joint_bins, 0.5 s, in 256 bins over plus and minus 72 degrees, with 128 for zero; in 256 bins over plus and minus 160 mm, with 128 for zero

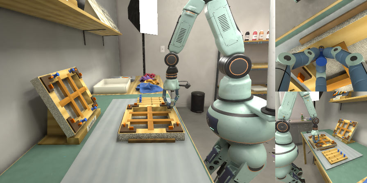R joints 6 10 142 2 22 -38, 280 -33 83, -1 0 -100, 87 50 -1, 9, tips 0 -11 147, 10 6 147, -12 7 147. Torso joints 288. Base. Camera 418 848 398, 5 -97 -26, -100 -5 -4

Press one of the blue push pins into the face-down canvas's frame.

128 133 129 129 123 128 0 128 128 128 128 128 128 128 128 128 128 128 128 128
